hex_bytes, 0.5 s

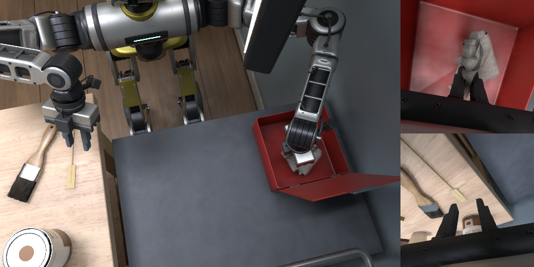R -289 743 223, -10 88 -46, 98 0 -22, 34. L 304 887 244, 26 96 6, 23 0 -97, 11. Base. Camera 943, 2 95 32, 100 -2 0

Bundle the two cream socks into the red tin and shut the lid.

800800800800800800B1E7B366A90A7EA80E7F494E800800800
